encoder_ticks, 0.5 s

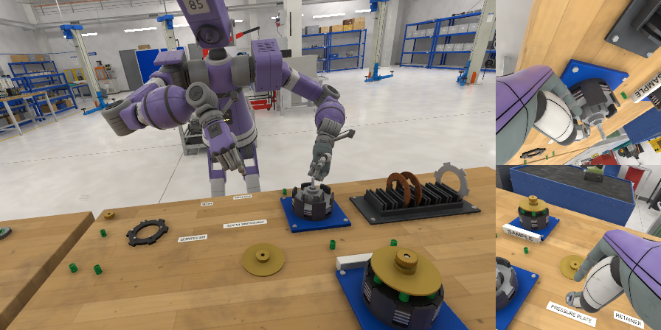R joints 93 27 -74 106 44 -73 85, 533 46 167, 0 38 -93, 100 0 0, 9, tips 15 29 124, 15 64 126, 6 44 74, -10 40 66. L joints -8 60 5 118 79 -20 155, 457 280 94, 86 -49 17, -12 14 98, 7, tips 15 -33 124, 15 -66 125, 7 -43 73, -10 -40 66. Torso joints 470. Base. Camera 1115 47 440, -91 2 -41, 7 99 -9
3105,2354,1202,3254,2549,1217,3012,9,15,29,124,15,64,126,6,44,74,-10,40,66,1961,2725,2099,3396,2948,1818,3813,7,15,-33,124,15,-66,125,7,-43,73,-10,-40,66,470,0,0,2048

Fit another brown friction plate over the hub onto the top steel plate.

3108,2354,1203,3256,2550,1214,3012,9,15,29,124,15,64,126,6,44,75,-10,40,67,1948,2904,2182,3358,3044,1717,3722,4,15,-33,124,16,-61,125,7,-43,74,-10,-41,65,469,0,0,2048
